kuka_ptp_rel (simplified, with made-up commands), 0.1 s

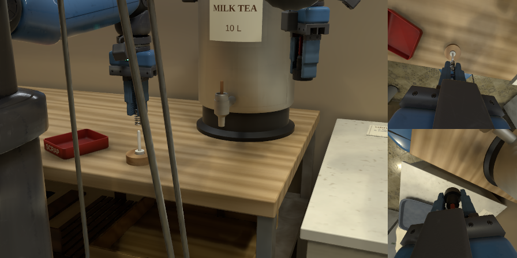R joints -4 24 81 0 -105 -121, 576 -180 200, 0 0 -100, 82 58 0, 39. L joints -11 6 91 0 -97 11, 470 142 117, 0 0 -100, 0 -100 0, 13. Torso joints 830. Base. Camera -345 -303 357, 89 35 -30, 36 -93 -1

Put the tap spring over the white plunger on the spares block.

R: GRIP(28.9)
L: PTP_REL {A1 -0.03, A2 0.08, A3 -0.85, A4 0.00, A5 0.78, A6 0.04}
L: GRIP(9.2)
